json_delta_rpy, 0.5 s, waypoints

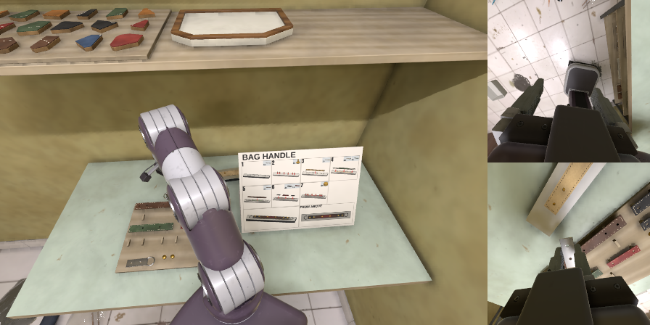R 455 -440 77, 0 1 -100, -100 6 0, 23. L 381 218 182, 0 0 -100, 0 -100 0, 94. Base. Head -64 47. Camera -22 -73 784, 30 -61 -73, -90 -44 0

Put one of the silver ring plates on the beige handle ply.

{"right": {"position": {"x": -3.6, "y": -69.0, "z": -15.0}, "rotation": {"roll": 0.0, "pitch": -0.1, "yaw": -37.2}, "grip": 0.22}, "left": {"position": {"x": 0.0, "y": 0.1, "z": -0.1}}, "base": {"forward": 0.1, "left": -0.1, "turn_left": 0.0}}
